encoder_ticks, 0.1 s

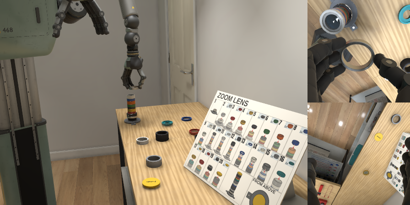R joints 135 -2 -115 82 -71 48 82, 509 44 1350, 0 0 -100, 0 100 0, 126, tips 0 -75 145, 23 74 147, 0 74 147, -23 74 147. L joints 14 132 -89 135 -15 -2 -67, 92 526 1058, 0 -1 -100, 93 37 0, 49, tips 0 31 145, 23 -27 146, 0 -35 147, -23 -28 146. Torso joints 924. Base. Camera 1394 -405 1363, -76 61 -24, 64 77 -5
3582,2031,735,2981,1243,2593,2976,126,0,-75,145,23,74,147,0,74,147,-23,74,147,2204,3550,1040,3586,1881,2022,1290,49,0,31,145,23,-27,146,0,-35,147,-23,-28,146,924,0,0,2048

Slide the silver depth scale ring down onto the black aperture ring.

3577,2021,725,2963,1244,2599,2965,126,0,-75,145,23,74,147,0,74,147,-23,74,147,2201,3545,1054,3582,1871,2024,1300,34,0,22,143,23,-25,146,0,-23,146,-23,-27,146,924,-39,-7,2048
